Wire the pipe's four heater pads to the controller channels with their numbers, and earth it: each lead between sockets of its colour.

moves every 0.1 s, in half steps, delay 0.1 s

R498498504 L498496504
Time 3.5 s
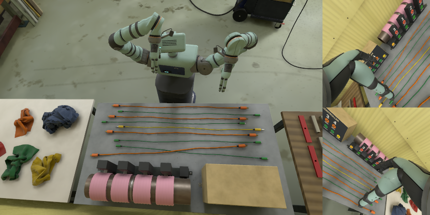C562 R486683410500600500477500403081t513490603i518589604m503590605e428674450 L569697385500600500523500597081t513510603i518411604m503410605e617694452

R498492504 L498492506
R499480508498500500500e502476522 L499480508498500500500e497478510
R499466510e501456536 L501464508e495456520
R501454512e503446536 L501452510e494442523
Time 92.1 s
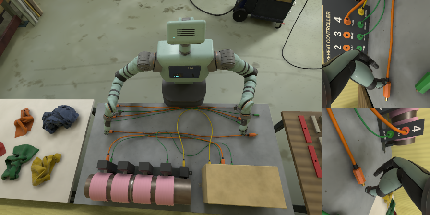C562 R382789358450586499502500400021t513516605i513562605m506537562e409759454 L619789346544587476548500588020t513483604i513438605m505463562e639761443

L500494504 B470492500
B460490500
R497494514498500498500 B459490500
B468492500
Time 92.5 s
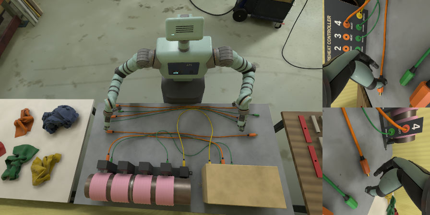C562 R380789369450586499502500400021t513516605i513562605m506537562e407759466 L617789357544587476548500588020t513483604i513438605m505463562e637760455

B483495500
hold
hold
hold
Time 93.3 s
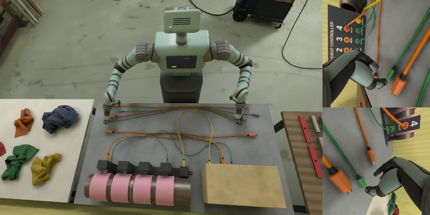C562 R378789379450587499502500400021t513516605i513562605m506537562e405759474 L616789366544587476548500588020t513483604i513438605m505463562e636760463

hold
hold
R500504500500494500500t500501500 L502506500500502500500
R498512504500488500500t500505500i500496500 L502514502500504500500t500496500i500504500
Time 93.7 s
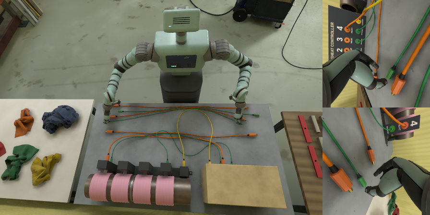C562 R378789378450587499502500400021t513516605i513562605m506537562e405759474 L616789366544587476548500588020t513483604i513438605m505463562e635760463

R498518504 L500520500
R498520502t500505500i500496500 L498522498
R500518500t500504499i500496499 L498518496t500497500i500503500
R502514500t501516496i502485496m500500498 L498514496t501486496i502514496m500500498
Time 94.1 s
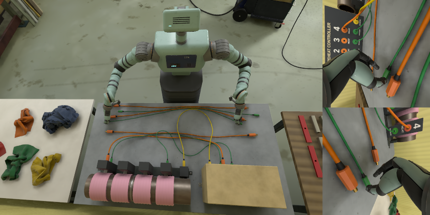C562 R377793379450587496507500400015t513520605i513559605m506537562e405759475 L615794366544586475550500587015t513480604i513442605m505464562e635761464

R500506500t500503500i500498500m499500500 L500508498t500499500i500502500m500500501
R500502500t501512497i501489497m500500498 L500504498t501487496i502513496m500500499
R500506502t500492502i499507502m500500501 L500506500t502480493i503519492m500500497
R500510502t500493501 L500510502t499506502i498495501m500500501
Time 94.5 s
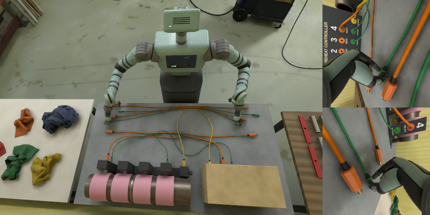C562 R378796379450587496507500400003t513529603i514551604m505537562e406760475 L615796365544586475550500587004t513473603i514449604m505464562e633763463

Rt500490502i499508502 Lt500510503i499490503
Rt500495501 L502508502t501512503i499488503m500500502
Lt501507501
Lt501503501i500496501
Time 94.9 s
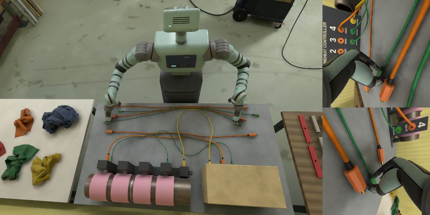C562 R377797379450587496507500400012t512522604i513556605m505537562e406761475 L615797365544586475550500587011t512478605i513445605m505464562e633763464

Lt501501500
Rt500506500i500496500 Lt501493500i500504500
Lt501492500i500505500
Ri500495500
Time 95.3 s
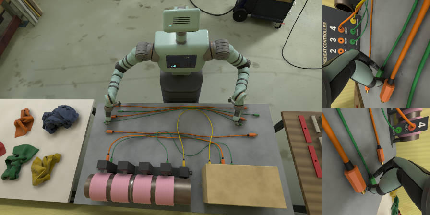C562 R377797379450587496507500400012t512522605i513557605m505537562e406761475 L615797365544586475550500587013t512479605i513444606m505464562e633763464

Rt501506500i501495500 Lt501493500i501507500
Rt501505500i501495500 Lt501493500i501507500
Rt501505500i501494500 Lt501493499i501508499
Rt500503499i500496499 Lt501497499i501506499
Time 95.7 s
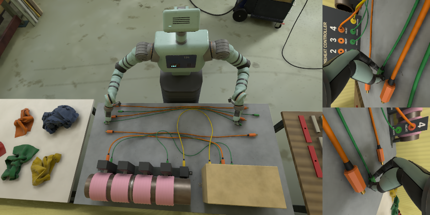C562 R377797379450587496507500400004t512528605i513552606m505537562e406761475 L615797365544586475550500587004t512472605i513447606m505464562e633763464

Rt501506497i501492497m500500499 Lt501493497i502509497m500500499
Rt501511496i502489496m500500497 Lt501489496i502513495m500500497
Ri502489496 Lt501488496i502515495
Rm500500497 Lm500500497
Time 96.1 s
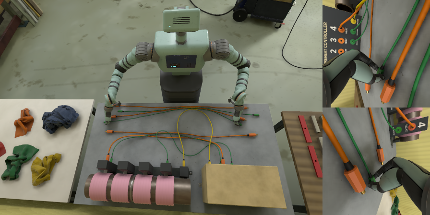C562 R377797379450587496507500400003t512529604i513551605m505537561e406761475 L615797365543586475550500587002t512470605i513448606m505463561e633763464

Ri502489496m500500497 Lm500500497
hold
Rm500500497 Lm500500497
hold
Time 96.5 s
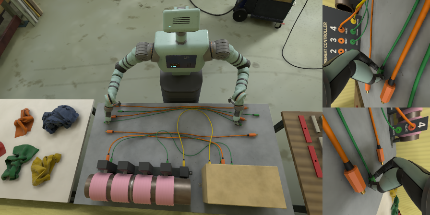C562 R377797379450587496507500400002t512529604i513551605m506537558e406761475 L615797365543586475550500587002t512470605i513449606m506463557e633763464

hold
R502482500m500500498 L502492502m500500498
R504464500500498502500 L502480500
R508452497502490502500t501508498i501493498m500500498 L500470498504508498500t501490497i502512496m500500498
R512448495504482502500t500505499i500496499 L500466496506514496500t501493498i502508497m500499498
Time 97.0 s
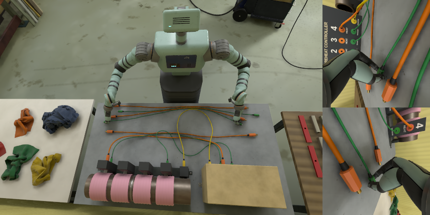C562 R378794378450586496508500400002t512529604i514551605m506537555e405759475 L615796365544587475550500587002t512470605i513449606m506463555e634762463

R517442491504474504500t501505499m499500500 L499462490510520495500t500494499i501507498m500499500
R523438486506470504500m500500501 L497460484512524495500t501494498m500500501
R533438480506468504500t501506498i501494498 L495460478512524493500m500500502
R542444473506466504500t501507498i501493498 L494462472510524493500
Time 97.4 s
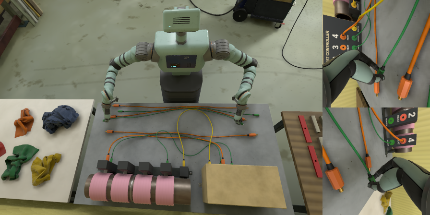C562 R381782376449585490526504403003t513529605i513551605m505537554e398750474 L615788363543587475562492578003t512471605i513449606m506462554e642754456

R548452469506464504500t501506498i501494498e476464468 L494470466510526495500
R552460466506466504500t500507498i501493498e481472459 L491474462510526495500m500500501
R556468464506466504500t500508498i501492498e483474455 L491478460510526495500
R558474462506466502500t500509497i501491497m500500499e487476449 L491484460510526495500
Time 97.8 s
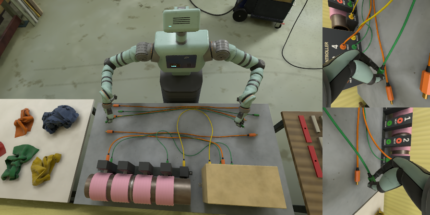C562 R392772369450584481550510414003t513529605i513551605m506537555e392741467 L613782355542586473575483564003t513471605i513449606m506463555e647745444

R557482460506466502500t501510497i502490497e494488444 L491488458508526495500
R557488458506466504500t501511496i502489496m500501498 L491490458506526496500
R557494456506466504500 L491494459504526496500
R557500456506464504500 L491498458504526496500t500492498i502509497
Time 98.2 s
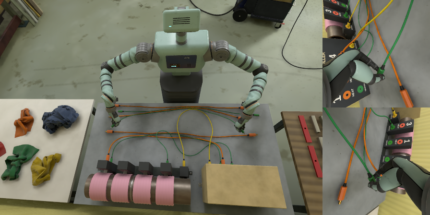C562 R405768359453584473570516430002t512529604i513551605m506537554e390738455 L611779345540587470585476546003t513471605i513449606m506463556e646741432

R557506456506464502500 L493500458504528496500t500491498i502511497m500500499
R555510454506466502500 L493502458502528496500t500490497i502512496m500500498e475512456
R551516454506466504500 L491506459500526496500t500488496
R549522455506466504500 L493508458500526494500t500487496i502513496m500500498
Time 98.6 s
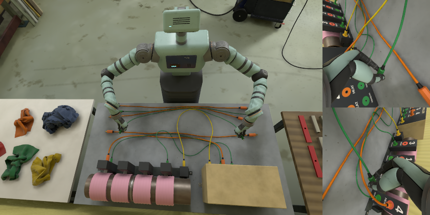C562 R417770349459585466585522452003t512529604i513551605m506538553e393739441 L609780335536586465592472527003t513471605i513449606m506463555e642742421

R545528455506466504500 L493508460500526494500
R539532453504466504500 L493510462500524494500i502513495
R529536458504468504500 L496512464500522494500t501488496
R522538464504472504500 L496510468498520494500t501490497i502512496
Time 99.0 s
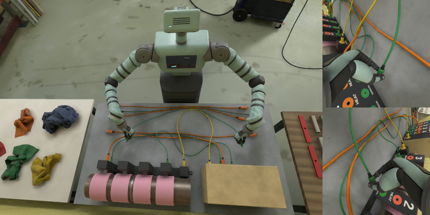C562 R427777337466585460594527477003t512529604i513551605m506538553e400743426 L607783326532585458594468508002t512470605i514449606m506463553e636744412

R512536469504480502500 L496510472498516496500t501491497i502510497
R506532476502488502500 L499508478500510498500t500494498i501507498
R503518488 L499504488500504498500m500500501
Lm500500502
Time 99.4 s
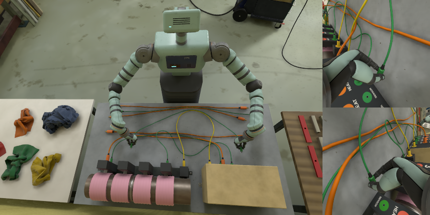C562 R431785330471586458596529494003t512529604i513551605m506538553e407746418 L606786318529584454594466497002t513471605i514449606m506463553e631744406

Rt501507498i501492498
R498496504t501504499i500495499m500499501
Rm500499502
Ri501494498
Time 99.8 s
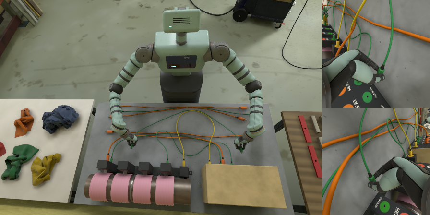C562 R431786329471586458595529494003t513529604i513551606m506538553e408746418 L606786318530584454594465497003t513471605i513449606m506463555e630744405

Rm500500502 L498498502
L498498504
hold
hold
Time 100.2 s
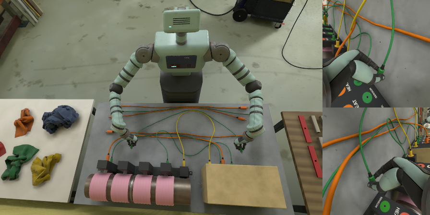C562 R431786329471586458595529494003t513529604i513551605m506537555e408746418 L606786318530584454594465497003t513471605i513449606m506463555e630745405

hold
R500498502 B501500500
B510500500
B525500500
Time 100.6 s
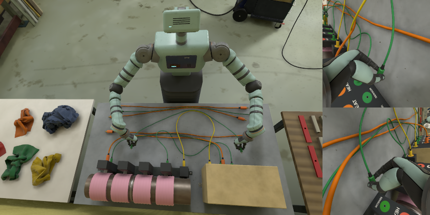C562 R431786329471586458595529494003t513529604i513551605m506537555e408746417 L606786318530584454594465497003t513471605i513449606m506463555e630745405

B537500500
B541500500
Rt498505499 B537500500
B525500500
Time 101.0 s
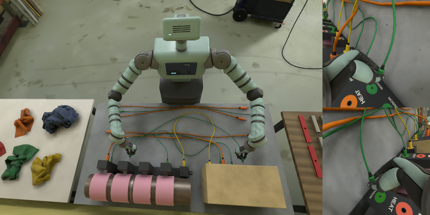C562 R430787312471586458595529494003t514529604i513551605m506537555e407746403 L605787301530584454594465496003t513471605i513449606m506463555e629745391

hold
hold
hold
hold
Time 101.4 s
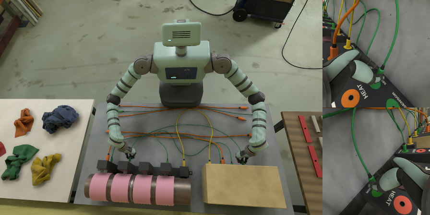C562 R429786310471586457595529494003t512529605i513551605m506537555e405746398 L605786299530583454594465497003t513471605i513449606m506463555e630745386

hold
hold
hold
hold
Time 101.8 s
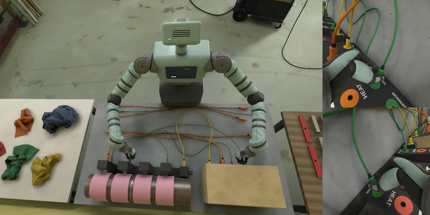C562 R429787308471586458595529494003t512529605i513551605m506537555e407746397 L605787297530584454594465496003t513471605i513449606m506463555e629745385

hold
hold
hold
hold
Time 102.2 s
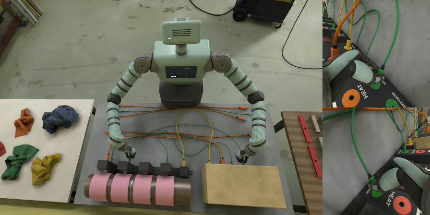C562 R429786309471586458595529494003t512529605i513551605m506537555e406746397 L605786298530584454594465497003t513471605i513449606m506463555e629745385

R500500494t501505499 L498498494500502500500
R499500492 L497498490498504500500
R499500492500502500500 L499496490
R502498494 L499496492498502500500
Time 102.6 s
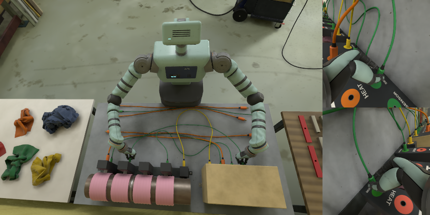C562 R429787307471586458595529494003t512528605i513551605m506537555e407746396 L604787296529583453594465495003t513471605i513449606m506463555e628745384

R502498494 L499496492
R499498492 L499498492
R504496494 L494498494
R508494495502500500500t500506498 L490494497i501508497m500500501
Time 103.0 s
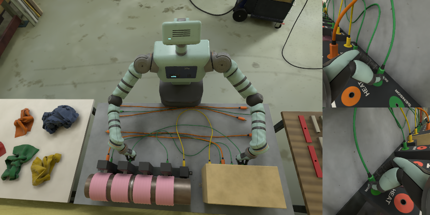C562 R430787306471586458595529493003t513528605i513551605m506537555e408746394 L604787294528583452594465495003t513471605i513449606m506463555e626744382

R502490496504500500500t499507497i501493498 L496490496t498492498i501509497
R494488496506500500500t498508497i501492498m500500499 L506490496t498491497i501510497m499500500
R490494497506500500500t498509497i501491497 L510496497t498489497i502511497m500500498
R488500497504500500500t499510497i502490497m500500498 L510502497t498488496i502512496
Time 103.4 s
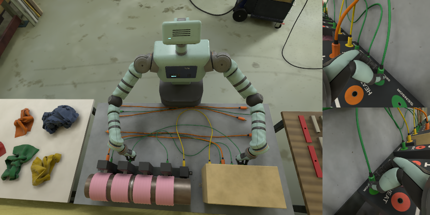C562 R430786305471588461596529494003t514529604i513551605m506537555e409745392 L604785294528583452594465495002t514471605i513449606m505463555e626744381

R496506498t499510497i501489496 L504508498t499488496i502514495
R504510496 L496510496m500500499
R508502493m500500499 L492502495
R506492494i502490497 L494492494i502512496
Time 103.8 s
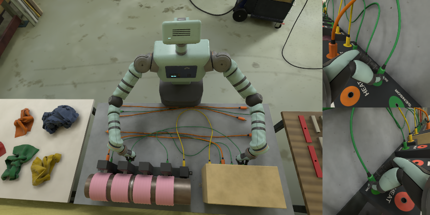C562 R429787305471588463596529495002t513529604i513550605m506537554e410744391 L604787294528583452594465495002t514471605i513450606m506463553e626744381

R500492494 L497492492
R496496494 L503496492
hold
hold
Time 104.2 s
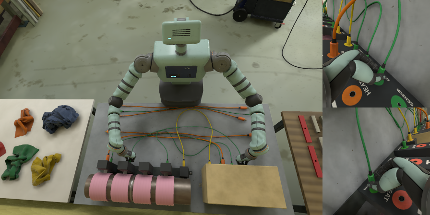C562 R429786304471588463596529495002t513529604i514551605m506537553e411744390 L604787293528583453594465495002t515471605i513450606m506463553e625744381

Rt500507498i501492498 L502496496
Rt500509497i501491497 Lt496488496i502513496
Rt500510497i501490497
R501498508t500511496i501489496
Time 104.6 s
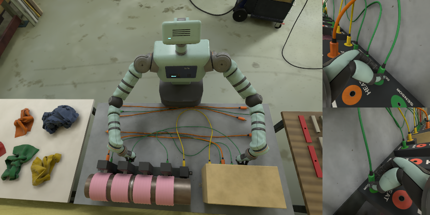C562 R429786304471588463596529495003t513529604i514551605m506537553e411744390 L604786293528583453594465495002t515471605i513449606m506463553e625744380

R501498514
R501498512502500500500t501507498i501492498
Rt501504499i501495499m500500501
Rt501505499m500500502
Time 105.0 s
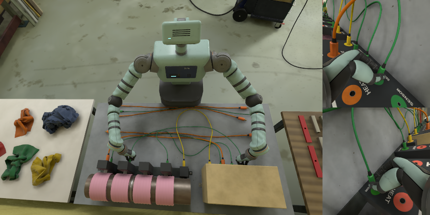C562 R429787306471588463596529495003t512529604i513551605m506537553e409744392 L604786293528583453594465495002t514471605i513450606m506463553e625744380

hold
Rm500500502
hold
R500496498
hold
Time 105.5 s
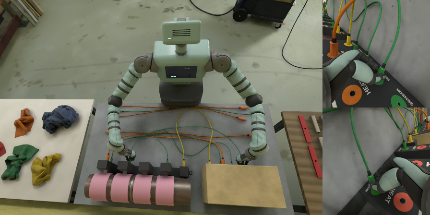C562 R429787306471588463596529495003t512529604i514551606m506537555e409744392 L604786293528583453594465495002t514471605i513450606m506463553e625744380

hold
Lt495488496i502514495
hold
hold
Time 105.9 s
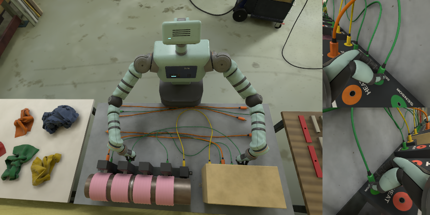C562 R429786306471588463596529495003t512529604i514551606m506537555e410744391 L604786293528583453594465495002t514471605i513450606m506463553e625744380

R500496502494494500500
R500496502488488501500
R500494502486488501500
R498494502488490501500
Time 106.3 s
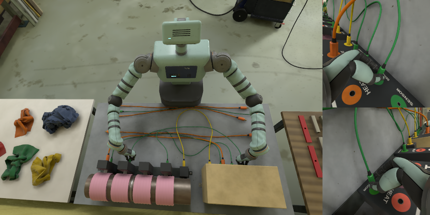C562 R429786305473586457596529498003t512529604i514551606m506537555e409745393 L604786293528583453594465495002t513471605i513450606m506463553e625744381

R498496498494492500500
R501498492
R505498492
R508496495
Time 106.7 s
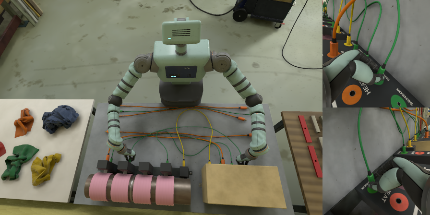C562 R430786304475584452596530502003t512529605i514551606m506537555e409746394 L604786293528583453594465495002t513471605i513450606m506463553e625744380

R502492498
R496488498t500505499
R490494499
R490504499
